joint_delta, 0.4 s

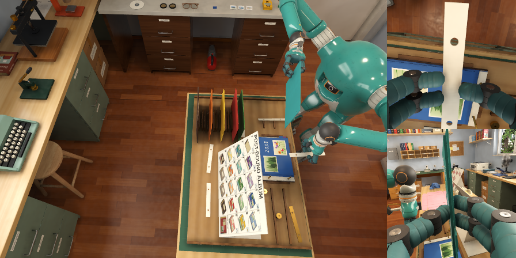R joints 163 84 -111 133 7 -25 -154, 514 -15 1187, 66 75 0, 75 -66 -1, 0, tips 0 -8 144, 12 7 147, -12 8 145. L joints 137 76 -96 85 -68 96 104, 553 290 958, -6 2 -100, 39 92 0, 14, tips 0 16 130, 12 -15 131, -12 -15 131. Torso joints 347. Base. Camera 1226 451 2002, -20 -43 -88, -91 42 0

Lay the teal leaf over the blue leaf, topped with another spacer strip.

R498503502502497500501500t500522486i500479489m500484493 L501500500501500500502486t500497498i500503499m500503499 B526551459
